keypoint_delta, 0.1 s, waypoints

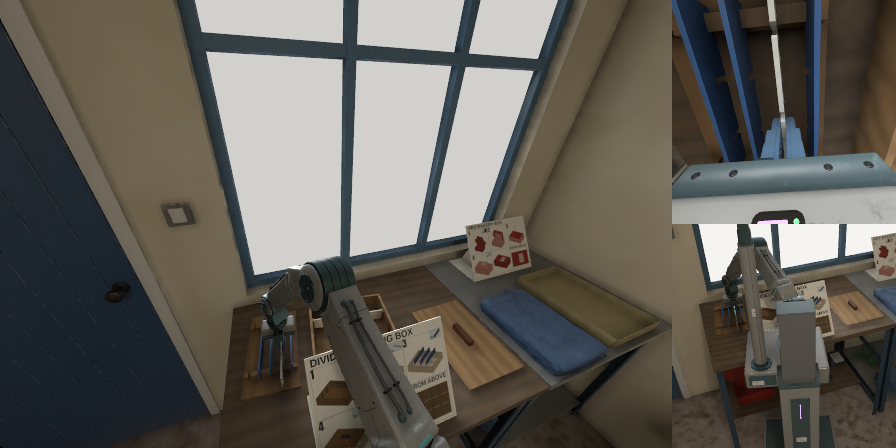R -203 788 528, -1 100 0, 98 1 21, 5. Base. Camera 1632, 0 47 88, 100 0 0

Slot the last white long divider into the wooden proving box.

R499500498506500504497499502 B500500500
